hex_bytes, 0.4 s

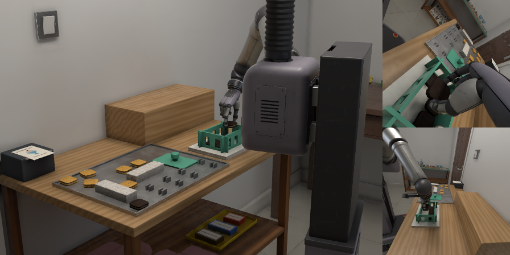R 132 527 1742, -1 100 0, -62 -1 -79, 24, tips 12 15 104, 13 64 105, 6 38 53, -8 35 47. Base. Camera 1421, 0 30 95, 100 1 0

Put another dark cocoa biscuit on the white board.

8037ED80B800800800E52800800800800800800800800800800800800800800800
